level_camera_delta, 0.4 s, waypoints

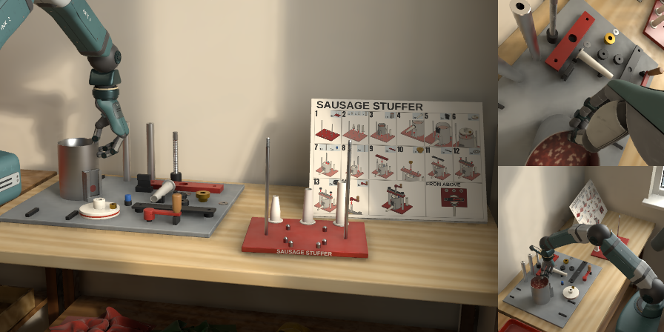R -373 405 1733, -56 80 21, 75 60 -27, 6, tips 13 32 124, 21 48 123, 5 58 127. Base. Camera 1391, 0 25 97, 100 -1 0

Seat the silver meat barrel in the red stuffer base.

R495503488499521500494t509544476i498484491m500473485 B500500500
